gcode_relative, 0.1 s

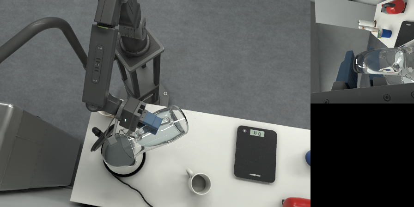R 387 -168 366, 86 50 -8, 12 -35 -93, 20. Camera 511 -259 1140, -22 16 -96, 58 81 0

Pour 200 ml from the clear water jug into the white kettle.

G91 G1 X-0.1 Y-5.0 Z3.1 A1.8 B-0.2 C-0.2 S0.3
